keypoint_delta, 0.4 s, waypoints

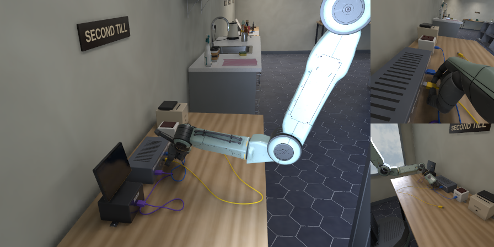R -102 641 1120, -46 88 16, 35 1 94, 2, tips 20 41 129, 24 70 130, 8 54 76, -13 51 68. Base. Camera 668, -2 38 92, 100 5 0

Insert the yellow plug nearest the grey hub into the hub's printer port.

R495500501502501505499501496t506520492i505478483m500500500r500499500
